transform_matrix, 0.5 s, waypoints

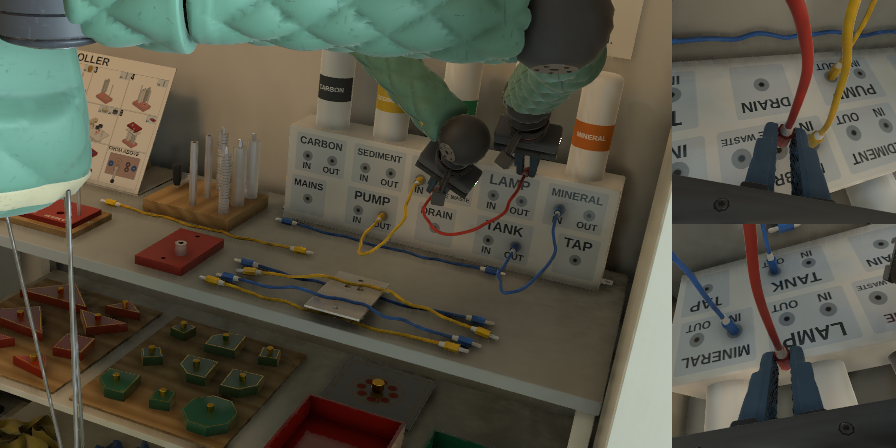R 983 -123 1074, 52 37 -77, -58 82 0, 13. L 883 3 999, 34 63 -69, -54 74 41, 13. Base. Camera -172 -1197 1535, 53 77 -37, 84 -53 9
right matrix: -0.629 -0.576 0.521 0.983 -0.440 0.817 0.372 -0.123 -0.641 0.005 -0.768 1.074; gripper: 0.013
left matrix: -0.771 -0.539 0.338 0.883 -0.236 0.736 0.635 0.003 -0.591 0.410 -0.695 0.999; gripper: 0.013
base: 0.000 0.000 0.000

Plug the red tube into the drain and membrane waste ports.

right matrix: -0.624 -0.580 0.524 0.990 -0.444 0.815 0.373 -0.118 -0.643 0.000 -0.766 1.068; gripper: 0.001
left matrix: -0.773 -0.535 0.340 0.893 -0.236 0.740 0.630 0.009 -0.588 0.407 -0.699 0.936; gripper: 0.000
